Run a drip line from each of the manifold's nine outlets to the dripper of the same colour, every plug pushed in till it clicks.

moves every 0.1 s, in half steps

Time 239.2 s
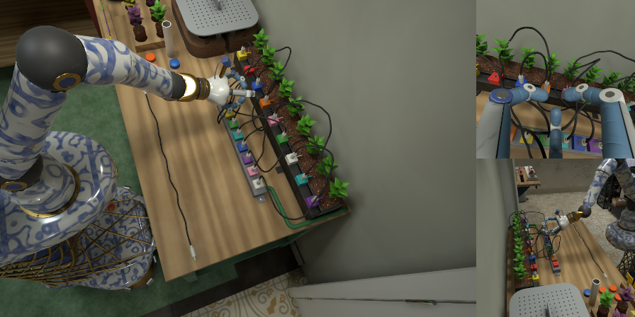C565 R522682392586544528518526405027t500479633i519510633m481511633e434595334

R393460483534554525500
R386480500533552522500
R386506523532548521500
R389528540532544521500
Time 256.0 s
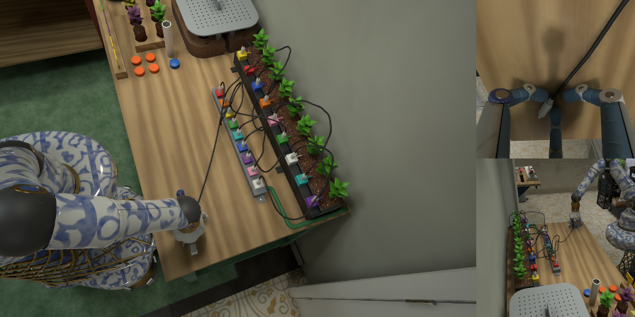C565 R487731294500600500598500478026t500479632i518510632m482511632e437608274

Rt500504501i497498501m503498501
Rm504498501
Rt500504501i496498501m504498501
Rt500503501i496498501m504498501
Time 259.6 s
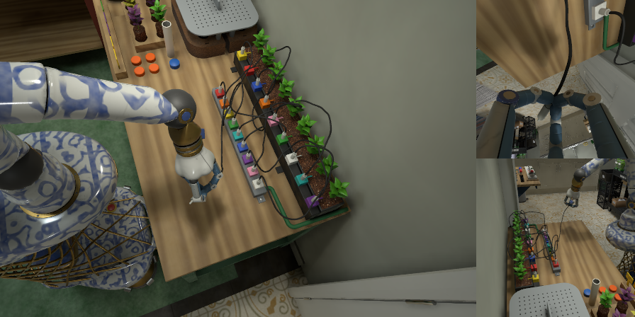C565 R499676312525590464578459452000t500488632i502502632m492505632e415584307

R564460592491514471500
R564460592494514471500
R561460592497512470500
R563460594499510467500
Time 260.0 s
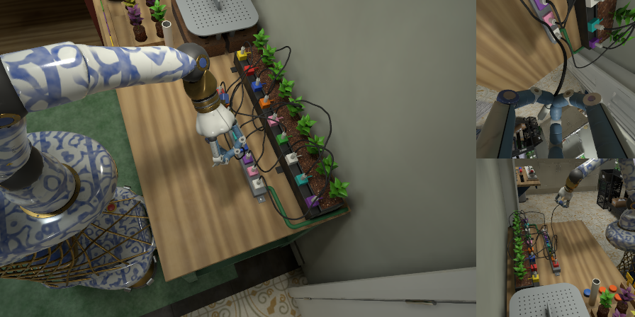C565 R513666333539581457562442447000t500488632i502502632m492505632e426588312

R563460594502508467500
R563460594505506469500
R562460591507504470500
R561460592508504469500
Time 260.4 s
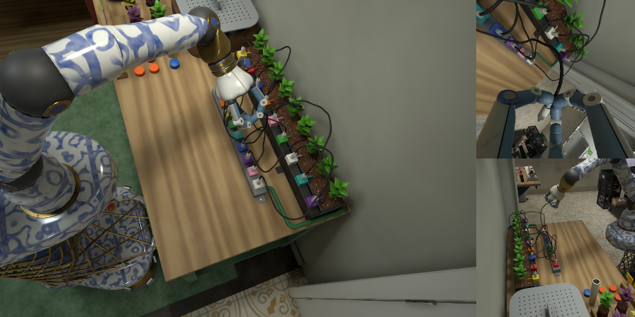C565 R527656353554573458545433441000t500488632i502502632m492505632e437594321

R556464596511502468500
R549472601514500471500
R538482607516500472500
R526494613517498473500
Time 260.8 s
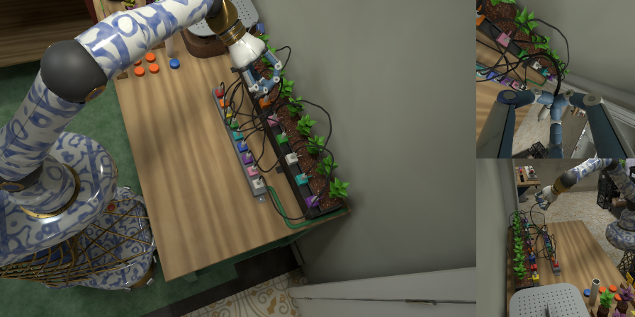C565 R536650376567565464529432433000t500488632i502502632m492505632e444601333

R510506617519496474500
R502514618521494475500
R498520618522494477500
R495520618524492478500
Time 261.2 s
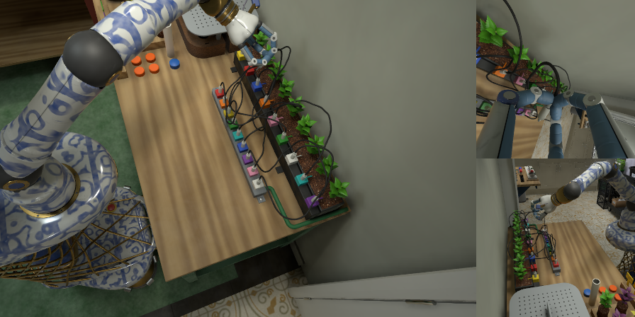C565 R537652399577558474521438424000t500488632i502502632m492505632e446609346

R495520618526492482500
R496522616527490483500
R497532612527488483500
R496546606528488486500
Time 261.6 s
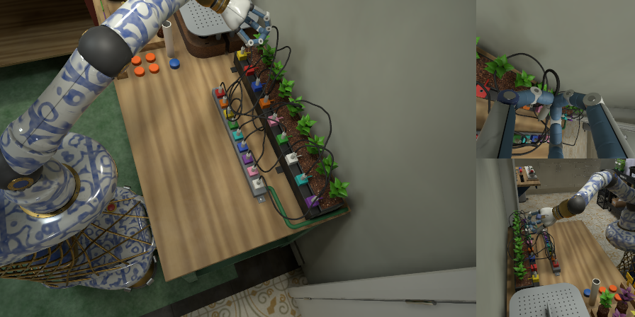C565 R535658428586550492519454413000t500488632i502502632m492505632e446617359

R500572584530486490500
R505598561532486491500m523487476e519532504
R507616530532484491500e528524486
R507620510532482494500t500520484e531518475
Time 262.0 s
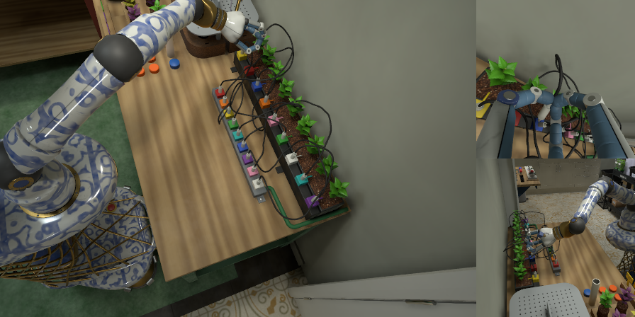C565 R536678441589544511525473407000t500488632i502502632m492505632e450626363

R507604498532482497500
R506582495531482498500
R504558495527484500500
R502540494522486501500
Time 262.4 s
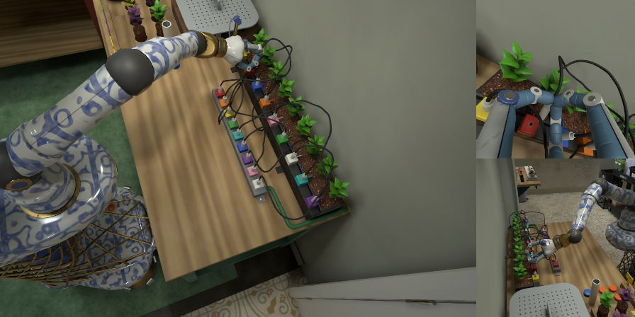C565 R537693441587538530536493407000t500488632i502502632m492505632e455629357

R501524496512492501500t500517487i478486476m519488480
Rt500514490i481488482m515491486
Rt500510494i486491488m511493491
hold
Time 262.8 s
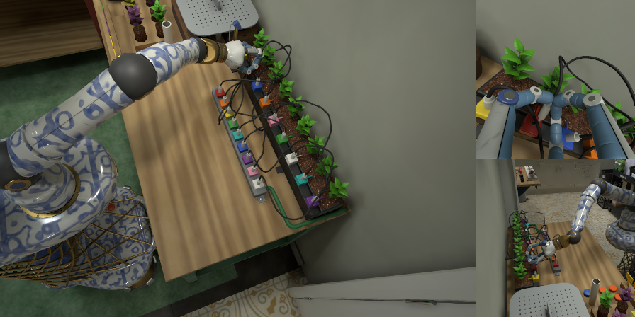C565 R537695440587537534538496407001t500487633i501502633m492505632e457630355

Rt500511493
hold
hold
R496504499506502502500
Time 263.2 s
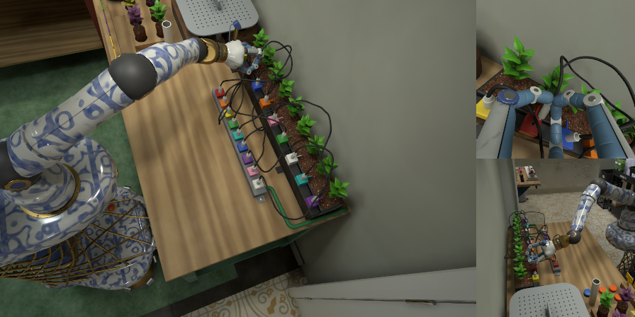C565 R537695440586537534538496407001t500487633i501502633m492505632e457630355

R494508498509504504500
R494510498509504504500
R494508498510504503500
R496508499
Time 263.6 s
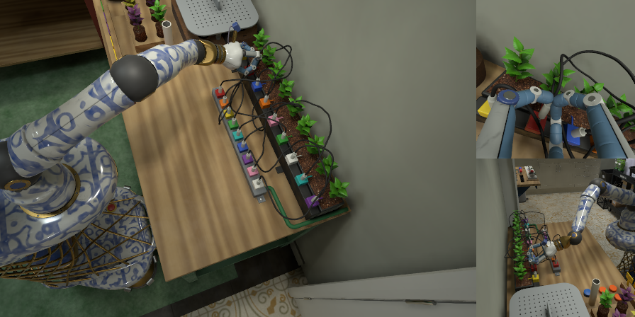C565 R536697440586537534535504406001t500487633i501502633m492505632e458631354

R498510499
R500512500500500500500
R498512499
R495508496
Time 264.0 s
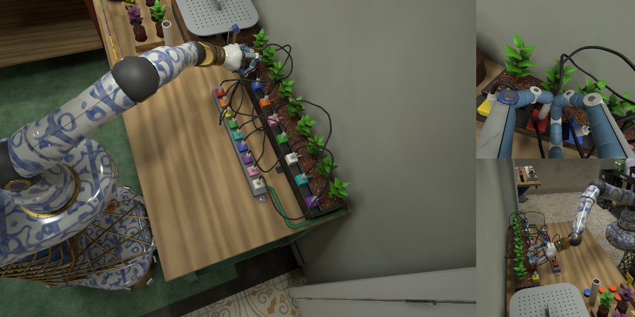C565 R535698440587537534535505406001t500487633i501502633m492505632e458632355

R489504494
R486504495t500513491i483489484m514491488
R485504494t500515489i481487481m516490485
R485506494t500517487i479486477m519489481
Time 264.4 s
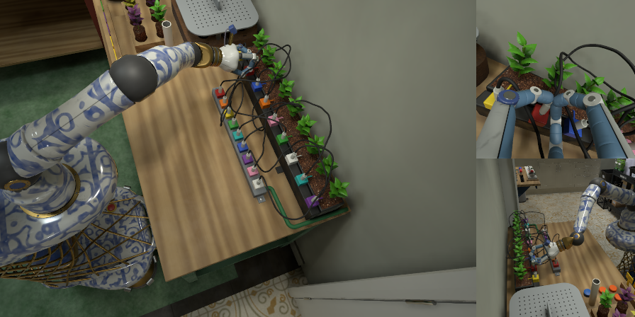C565 R533698439586537534535505406001t500487633i501502633m492505632e458630354

R486508495t500519485i477485474m520488479
Rm521488478
R497508498t500519485i476485473m521487478
Rt500519484i476485472m522487477
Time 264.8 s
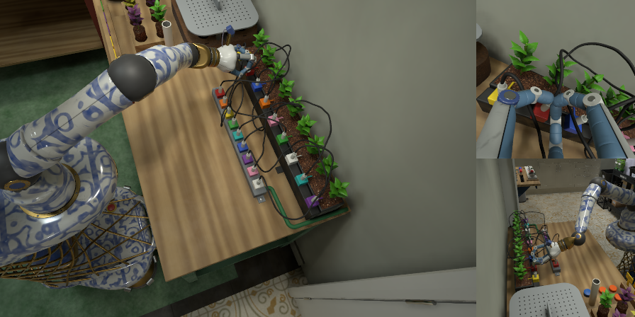C565 R531698438587537534535505406000t500488633i501502633m492505632e457629354

Rt500520484i476485471m522487476
R500508500t500520483i475484470m523487475
R500516500t500521483
R500522500i475484469m523486474
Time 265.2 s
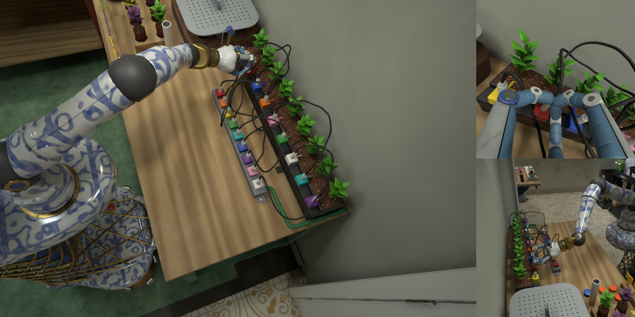C565 R531699438587537534535505406000t500488633i502502633m492505632e457629354

R500526500
R500530500
R502534501i475484470m523486475
R500532500t500520484i476485472m522487477
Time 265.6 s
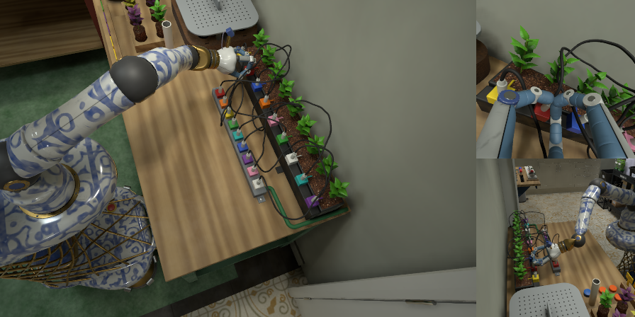C565 R531700438587536534534505406000t500488633i502502633m492505632e458631354

R500532500t500518486i478486476m519488480
R500530500t500515489i480487480m517490484
R500520500498500503500t500513491i483489484m514491487
R499508502t500511493i486491488m511493491
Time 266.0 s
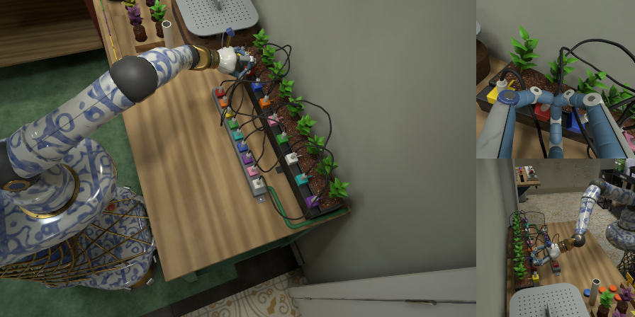C565 R531700438587537534534505406000t500488633i502502633m492505632e458631354

R500506500t500508495i489493492m508495494
R500508500t500505496i493494494m504497496
R500508500t500505497i494495495m504498497
hold
hold
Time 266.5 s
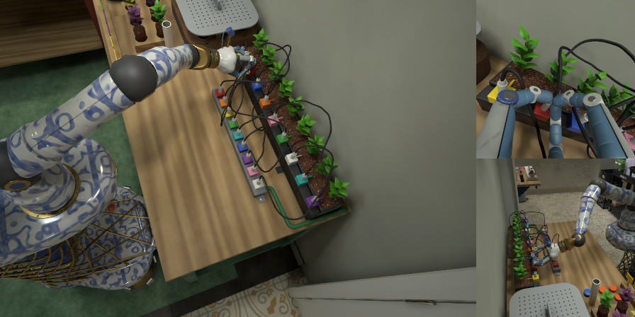C565 R531700438586537534534505406002t500486634i501503634m490506633e458630354

Rt500503497i497497496m502499497
R502506497t500494499i509504499m494503499
R501502496t500486499i521511499m486508500
R498496496t500484501i524512500m484509501
R488488496t500485501m488507501
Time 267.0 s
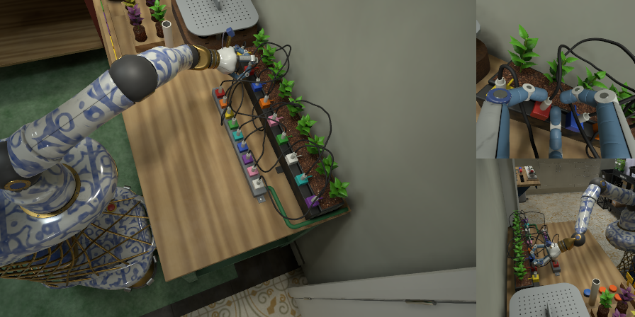C565 R531700438586538534534505406023t500478633i513508633m482510632e457629354

R478482493t500490500
R468468489t500493499
R458454486
R445444484499500504500t500499499e470436473
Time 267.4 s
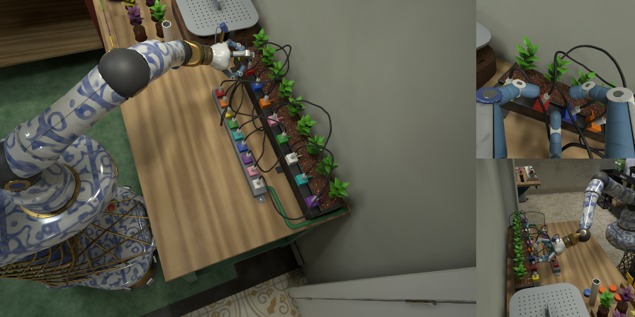C565 R524692435586537534535505406048t500465633i526515633m474515633e454621351

R439438482496500509500t500504500e462428467
R435436477494500515500t500505500
R432438474493502520500
R431442469491502523500
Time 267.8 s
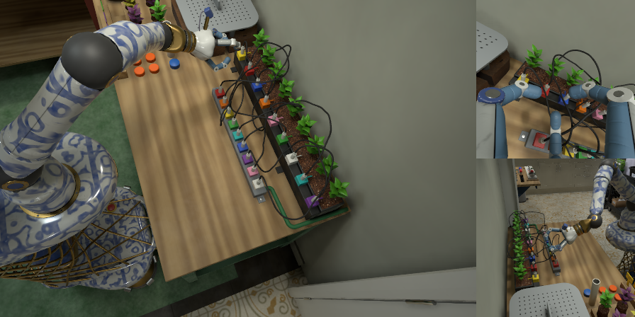C565 R510679430582547532534505406045t500469633i526515633m473515633e445606344

R428448466491500523500
R425452464491500523500
R425454464489502524500e436448455
R423456463489502524500e439454455
